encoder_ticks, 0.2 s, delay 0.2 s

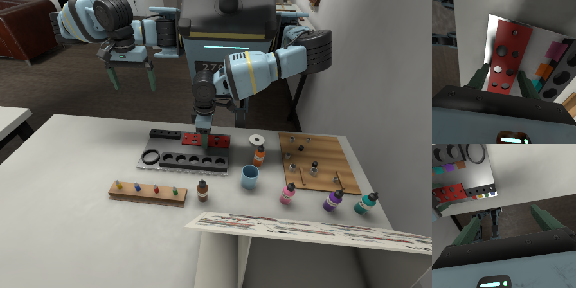R joints 135 66 -80 126 -70 105 -117, 380 -295 189, 0 0 -100, 0 -100 0, 110. L joints 132 1 -109 93 -77 72 -5, 438 -59 25, 1 0 -100, 100 -4 1, 62. Torso joints 383. Base. Camera 979 -4 543, -70 -2 -71, -5 100 2
3584,2800,1134,3480,1256,3247,719,110,3554,2065,812,3110,1171,2863,1991,62,383,0,0,2048

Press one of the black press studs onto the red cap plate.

3585,2800,1134,3480,1256,3247,720,110,3560,2067,819,3111,1177,2869,1990,68,383,0,0,2048
